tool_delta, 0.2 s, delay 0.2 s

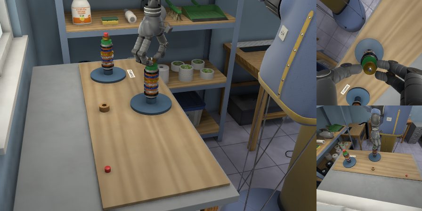R -14 470 1117, 0 100 -1, -66 -1 -75, 32, tips 0 -28 159, 15 26 160, -15 25 160. Base. Camera 668, 1 51 86, 100 -2 0

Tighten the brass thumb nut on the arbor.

R499501499500500410503t500498500i500501500m500503500
